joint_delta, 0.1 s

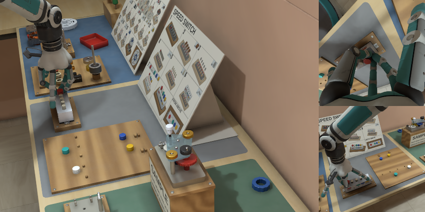R joints -47 59 69 1 51 51, 516 490 863, 0 1 -100, 100 -8 0, 4, tips 0 -13 143, 109 -36 133, 8 2 143, 0 9 143, -108 -35 133. Torso joints 720. Camera 335 -1027 1642, 28 82 -50, 93 -35 -6

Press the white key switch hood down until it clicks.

R502511502497494500507t500494503i504499497m499508503r495498503l496499496
